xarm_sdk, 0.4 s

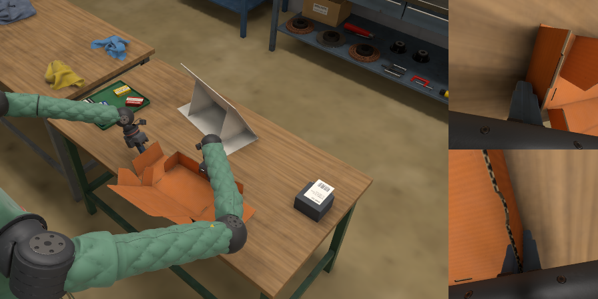R 881 -77 807, -1 2 -100, 100 1 -1, 3. L 791 224 823, 0 -48 -88, 0 -88 48, 0. Base. Camera -77 -874 2251, 56 42 -71, 61 -79 1
right.set_servo_cartesian([880.9, -77.1, 806.9, -179.5, -1.4, 90.4])
right.set_gripper_position(21)
left.set_servo_cartesian([790.8, 224.3, 823.2, 151.5, -0.1, 0.4])
left.set_gripper_position(0)
base.move(0.0, 0.0, 0.0)

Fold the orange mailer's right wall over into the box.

right.set_servo_cartesian([880.0, -75.3, 802.3, -179.4, -0.1, 90.3])
right.set_gripper_position(0)
left.set_servo_cartesian([791.1, 207.2, 849.4, 158.3, 3.5, 0.3])
left.set_gripper_position(1)
